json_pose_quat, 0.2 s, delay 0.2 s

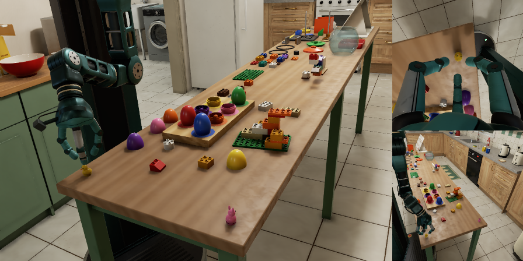R 246 -234 64, 0 0 -100, -92 38 0, 39, tips 0 -28 152, 24 14 153, -24 14 153. Base. Camera 1096 -502 487, -72 55 -41, 63 77 -8
{"arm": {"position": [0.246, -0.234, 0.064], "rotation": [0.000, -0.555, 0.832, 0.002], "gripper": 0.039, "thumb": [0.000, -0.028, 0.152], "index": [0.024, 0.014, 0.153], "middle": [-0.024, 0.014, 0.153]}, "base": [0.000, 0.000, 0.000]}

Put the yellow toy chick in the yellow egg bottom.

{"arm": {"position": [0.245, -0.241, 0.039], "gripper": 0.023, "thumb": [0.000, -0.021, 0.152], "index": [0.016, 0.009, 0.153], "middle": [-0.016, 0.009, 0.153]}, "base": [0.000, 0.000, 0.001]}
